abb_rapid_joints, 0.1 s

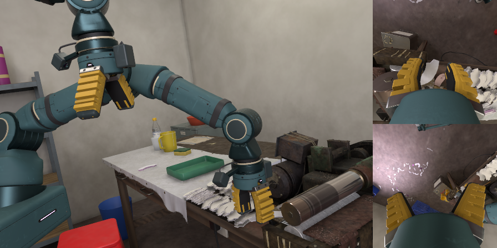R joints -31 23 -10 100 -16 66 30, 499 -58 1107, 0 0 -100, 0 100 0, 87. L joints -4 68 0 57 -24 59 60, 705 114 834, -1 0 -100, -68 74 0, 44. Torso joints 78. Camera 745 -502 1132, -25 96 -13, 96 23 -16
T_ROB_R: MoveAbsJ [-31.4,22.9,-9.8,99.6,-16.1,66.4,29.7], vmax, fine, tool0;
T_ROB_R: g_MoveTo 87.0;
T_ROB_L: MoveAbsJ [-4.0,68.2,0.5,57.2,-24.0,58.9,60.1], vmax, fine, tool0;
T_ROB_L: g_MoveTo 44.2;
Set_torso [77.7];

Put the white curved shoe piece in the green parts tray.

T_ROB_L: MoveAbsJ [-4.0,68.3,0.4,57.2,-24.0,58.8,60.2], vmax, fine, tool0;
T_ROB_L: g_MoveTo 42.5;
